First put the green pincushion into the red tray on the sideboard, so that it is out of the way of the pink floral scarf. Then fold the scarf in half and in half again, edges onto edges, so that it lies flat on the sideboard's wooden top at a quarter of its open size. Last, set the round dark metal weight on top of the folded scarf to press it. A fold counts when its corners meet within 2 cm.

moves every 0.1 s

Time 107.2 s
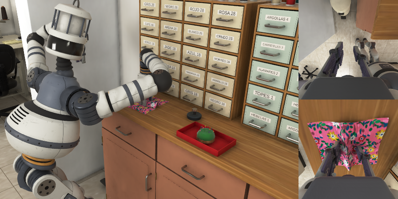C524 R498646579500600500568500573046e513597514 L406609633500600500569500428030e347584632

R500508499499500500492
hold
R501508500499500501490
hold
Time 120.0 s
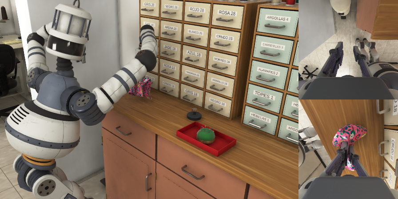C524 R491621594486599498591514539003e498581529 L407609633500600500569500428030e347584632

R498498507496534513500
R498499506496534513500e505509502
R498499506497533514500
R497499507501532515500
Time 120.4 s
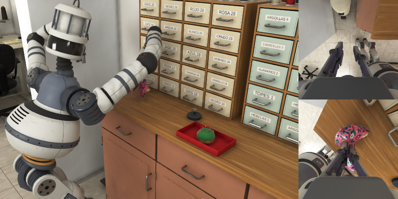C524 R490621596468595503595532495003e499584530 L407609633500600500569500428030e347584632

R497500507506531517500
R497500506508531517500
R498500505509531518500
R498500506509530518500
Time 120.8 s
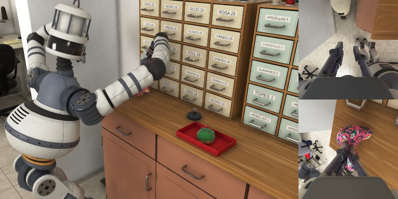C524 R489621599454584528576553463003e507587519 L407609633500600500569500428030e347584632

R498501506510530518500
R498501504508526515500e515511464
R498500503507521512500e511510470
R498499502504513508500
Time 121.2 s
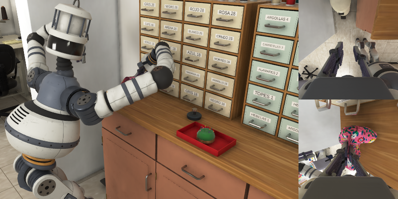C524 R488621601453572551550570448003e513590506 L407609633500600500569500428030e347584632

hold
R500501500
hold
hold
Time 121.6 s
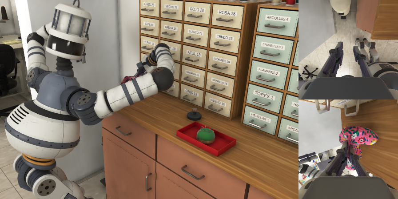C524 R488621601452570553547571447003e514591504 L407609633500600500569500428030e347584632

hold
hold
hold
hold
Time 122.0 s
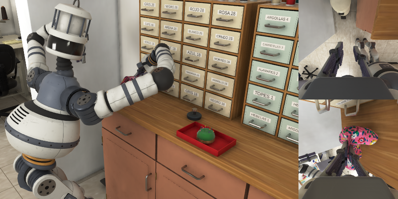C524 R488621601452570553547571448003e514591504 L407609633500600500569500428030e347584632

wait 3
R502505498
R503511495
R505517489500500499500
R505519485
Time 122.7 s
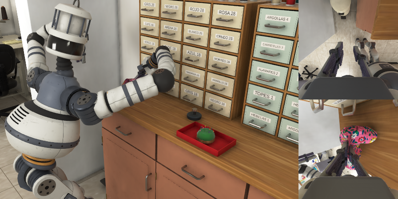C524 R489625599453571553547571448003e515593502 L407609633500600500569500428030e347584632

R505517481
R505515478
R505514476
R504513476
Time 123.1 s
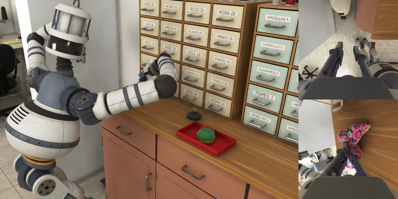C524 R491631591453571553548571448003e517596493 L407609633500600500569500428030e347584632

R504513477
R504513477
R503512480
R502509484
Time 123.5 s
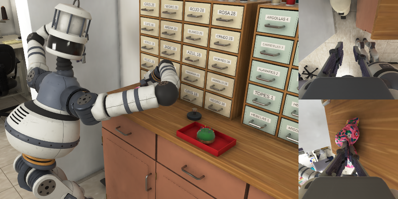C524 R493636582453571553548571448003e517599484 L407609633500600500569500428030e347584632

R501505491
hold
hold
hold
hold
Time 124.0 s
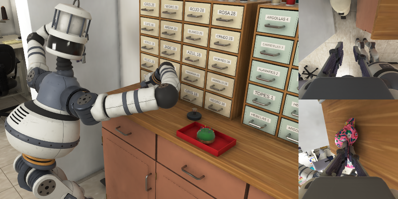C524 R493637580453571553548571448003e517599482 L407609633500600500569500428030e347584632

hold
R506504496e501506497
R513509492e501509493
R520513488500500501500e501512490
R522513486e500511490
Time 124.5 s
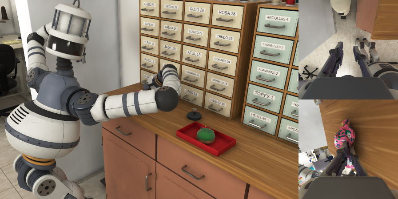C524 R497640577453571553548571448003e517602480 L407609633500600500569500428030e347584632

R520513486
R517511489
R510507494
hold
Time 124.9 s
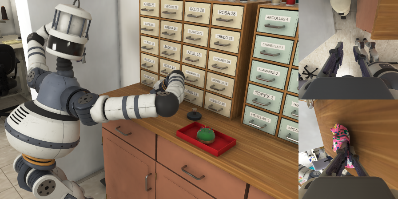C524 R504644573452570553547571448003e517605477 L407609633500600500569500428030e347584632

R501500499
hold
R500500500
hold
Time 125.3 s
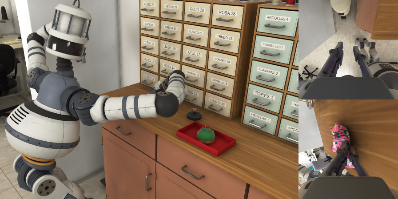C524 R504644573452570553547571448003e517605477 L407609633500600500569500428030e347584632

R500500500500500500521
R500500500
hold
hold
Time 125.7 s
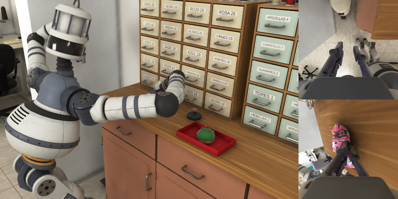C524 R504644573452570553547571448009e517605477 L407609633500600500569500428030e347584632

hold
hold
hold
hold
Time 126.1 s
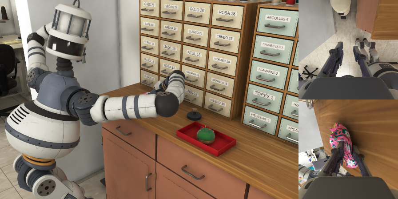C524 R504644573452570553547571448024e517605477 L407609633500600500569500428030e347584632

hold
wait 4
R502495496
R502489492499501500497
R500486490494507498500
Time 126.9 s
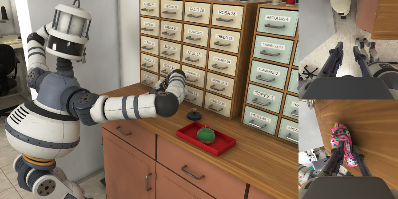C524 R505642572453571553547571447024e517605476 L407609633500600500569500428030e347584632

R495488493489515497495
R490491497485522496500
R487494499483527496497
R485496500481529496500e494471513
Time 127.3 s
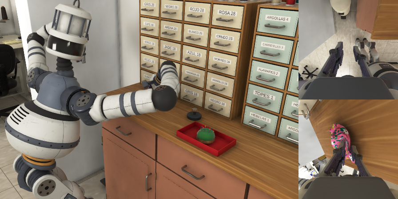C524 R502639570470582549534558425016e515597474 L407609633500600500569500428030e348584632

R485496501481529496500e493468520
R485498503482529495500e491465527
R486501505483530495500e491468533
R486505509486531494497e491474539
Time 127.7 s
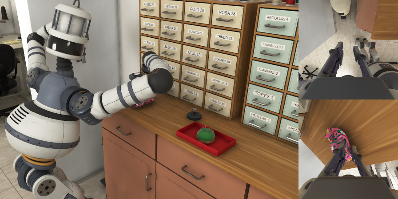C524 R496638571493593535504536407016e512584484 L407609633500600500569500428030e348584632

R488509514490530493500e492481542
R494509516494521495500e496493536
R500507516498511498500e499500525
R506505515e501504516
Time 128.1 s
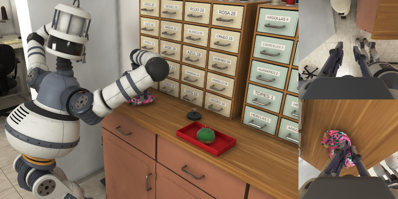C524 R493641576509596525478527406013e509580498 L407609633500600500569500428030e347584632

R508504515e501504512
R509503515
R510502514
R510501512
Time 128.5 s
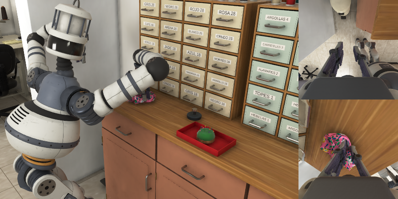C524 R496642582508596526477527406013e509581502 L407609633500600500569500428030e347584632

R508501510
R505501507
R502501503500500499500
hold
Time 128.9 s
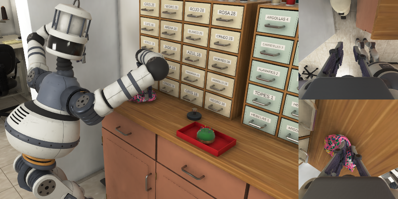C524 R499643585508596526477527406013e509581505 L407609633500600500569500428030e347584632

hold
hold
hold
R500495499500500500509
R499488497
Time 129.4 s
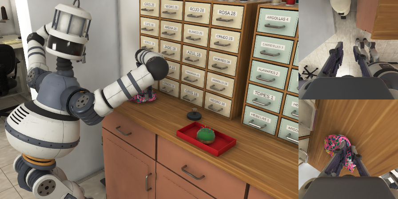C524 R499642585509596526478527406013e509581504 L407609633500600500569500428030e347584632

R496478495
R490472495500502501505
R476478501498512502500e488485510
R461489509496522503492e481482527
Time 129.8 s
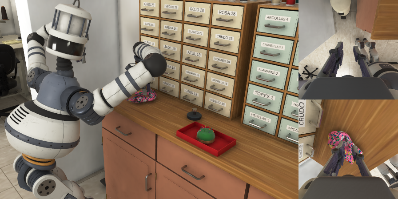C524 R495633583509596525473527408022e506577504 L407609633500600500569500428030e347584632

R454498514495526504500
R459502514496524504500
R473510511498517503500
R488518509499508502500
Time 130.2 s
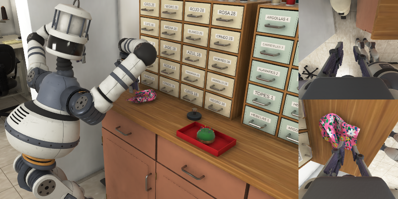C524 R479634588512598516445520419022e497570516 L407609633500600500569500428030e348584632

R498520506
R502517504
R502509502
R501504501
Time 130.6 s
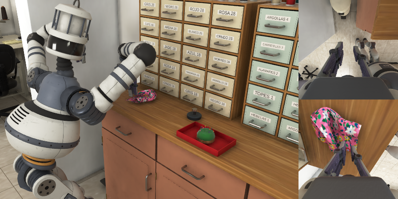C524 R479640590511598515443519420014e497572519 L407609633500600500569500428030e347584632

hold
hold
hold
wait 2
R501505501e503504501
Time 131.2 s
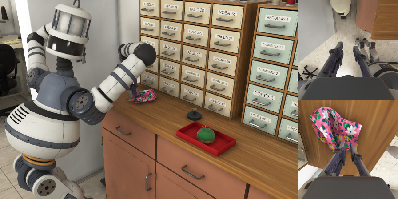C524 R479640590511598516443519420014e497572519 L407609633500600500569500428030e347584632

R502510501e504506503
R502513501e504507504
R502512501
R501509501
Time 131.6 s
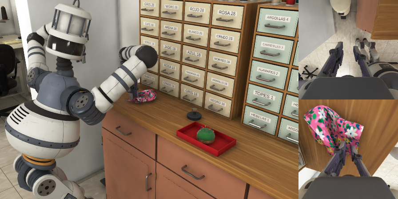C524 R480645590511598515443519420014e499575520 L407609633500600500569500428030e347584632

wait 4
R500501500
hold
R500502500
R500502501
hold
hold
hold
R500502500500501500508
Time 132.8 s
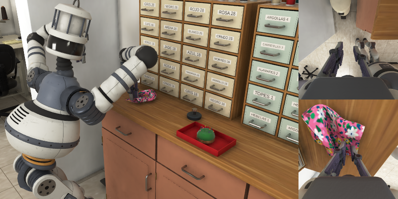C524 R480646591511598515443519420014e499575521 L407609633500600500569500428030e347584632

hold
hold
hold
hold
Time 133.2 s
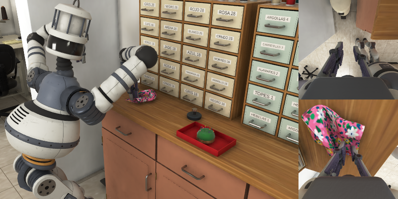C524 R480646591511598516442519421020e499575521 L407609633500600500569500428030e347584632

hold
R501502501500499500509
R502501503
R503501504500500500508
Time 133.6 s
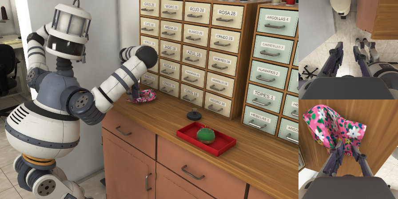C524 R480646591511598515443519420029e499575521 L407609633500600500569500428030e347584632

R503500504
R503501504500500500509
R504501505
R504501505500500500508
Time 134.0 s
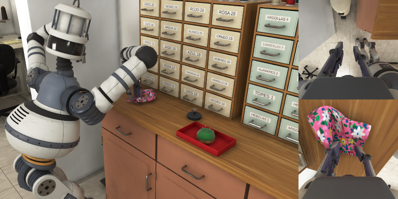C524 R481645593511598515443519420047e499576522 L407609633500600500569500428030e347584632

R504501505
R503501505500500499508
R503501505
R503501505
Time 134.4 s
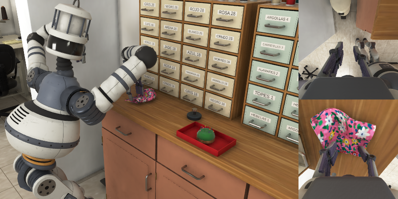C524 R483645594511598515443519420065e498576523 L407609633500600500569500428030e347584632

R504501505
R503502504
hold
hold
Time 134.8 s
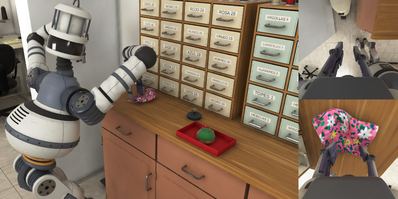C524 R484645596511598515443519420065e498576524 L407609633500600500569500428030e347584632

hold
R501502501501500500508
hold
hold
hold
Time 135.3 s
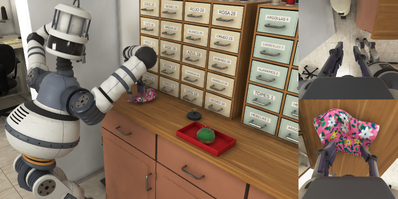C524 R484645596511598516442519420073e498576524 L407609633500600500569500428030e347584632

hold
hold
R501501501500500500508
R502502503
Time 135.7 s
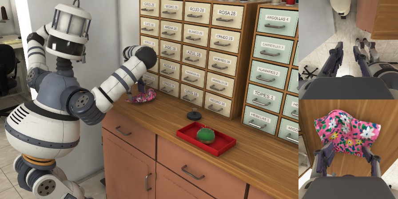C524 R484645596511598515442519420082e498577524 L407609633500600500569500428030e347584632

R502502504500500500508
R503502504
R503501504500500499507
R504501505
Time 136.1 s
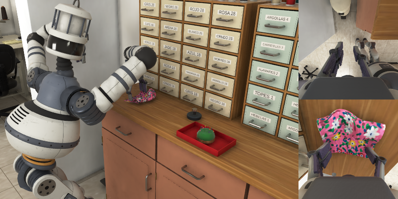C524 R485646598511598515443519420097e498577525 L407609633500600500569500428030e347584632

R503502505500500500508
R504502505
R504503504
R504504505
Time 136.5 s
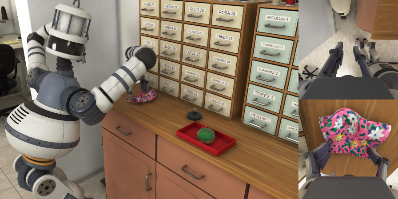C524 R486646599511598515442518420106e498578526 L407609633500600500569500428030e347584632

R503504504
hold
R501503501501500499500
hold
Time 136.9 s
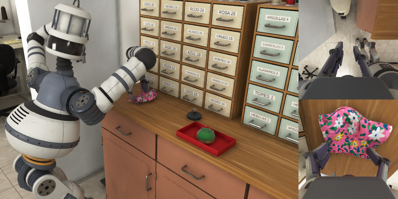C524 R487647600510598515442518420105e498579527 L407609633500600500569500428030e347584632

hold
hold
R500494500501500499496
R499486499501499499486
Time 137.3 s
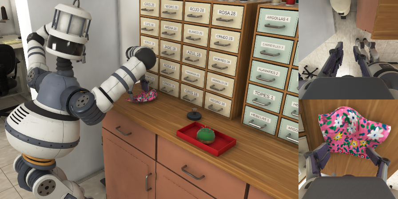C524 R487646600511598515442519420105e497578527 L407609633500600500569500428030e347584632

R497480497500494500500
R497480495498488500465
R497484494496479501500e504502496
R498486493495471501469e507506497
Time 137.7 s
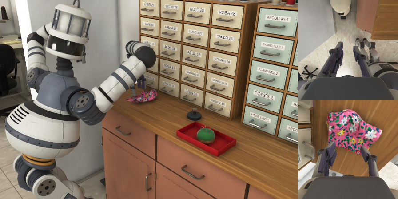C524 R486639598508599514459516410067e497576525 L407609633500600500569500428030e347584632

R498489492494466502500e508509498
R499490492494464501479e505507500
R499494494494464500500e503507503
R500496495494464498497e501506505
